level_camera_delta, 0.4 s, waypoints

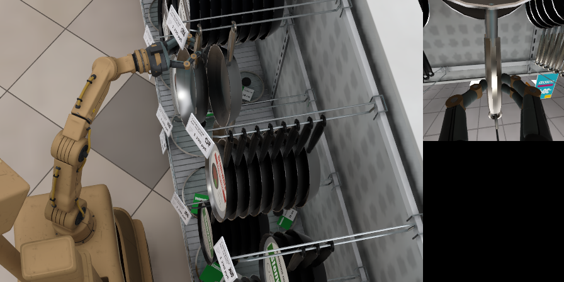R -3 1397 868, 96 3 29, -29 0 96, 18, tips 0 -15 121, 10 17 122, -10 17 122. Camera 2524, 2 92 40, 100 -3 0

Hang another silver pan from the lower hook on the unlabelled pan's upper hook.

R541502508501500498485t500527485i500477489m500476490
